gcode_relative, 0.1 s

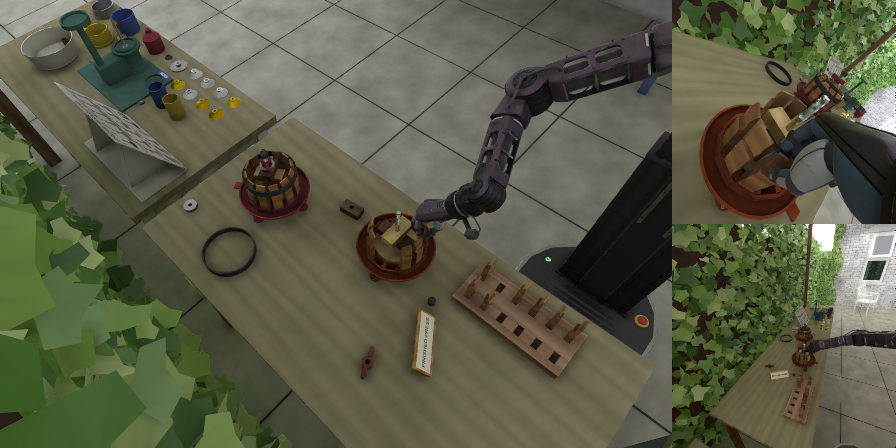R 530 -405 148, 5 -4 -100, 46 -88 6, 4, tips 13 30 104, 21 46 105, 6 47 105, -8 36 47, -18 35 43. Base. Camera 1051 -107 1082, -35 -43 -83, -70 71 -7

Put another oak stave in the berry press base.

G91 G1 X1.1 Y-0.6 Z-0.4 A0.0 B0.0 C0.0 S0.0
